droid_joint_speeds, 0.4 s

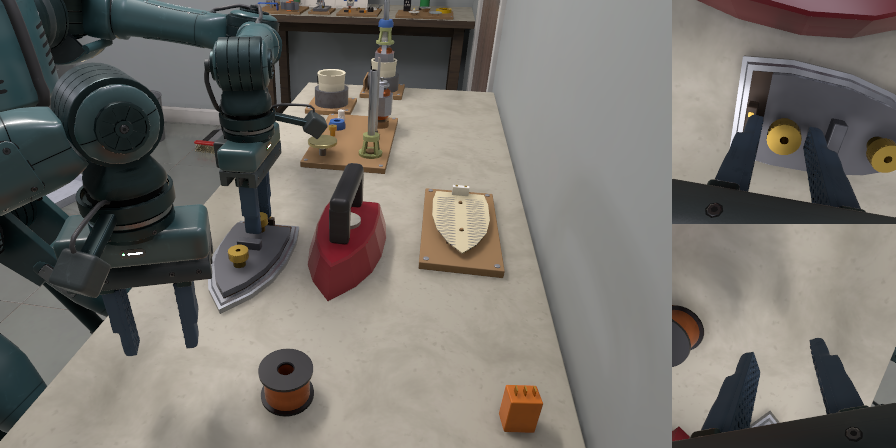R joints 66 54 -59 108 -100 105 116, 441 -267 75, 0 0 -100, -93 -37 0, 42. L joints 79 15 -82 93 -101 96 76, 441 5 45, 1 0 -100, 0 -100 0, 34. Torso joints 265. Base. Camera 663 -575 401, -16 84 -51, 98 19 0

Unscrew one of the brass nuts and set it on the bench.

[0.00, 0.00, 0.00, 0.00, 0.00, 0.00, 0.00, 0.62, 0.09, 0.01, -0.11, 0.00, 0.08, -0.08, -2.05, 0.69, 0.000, 0.000, 0.000, 0.000]
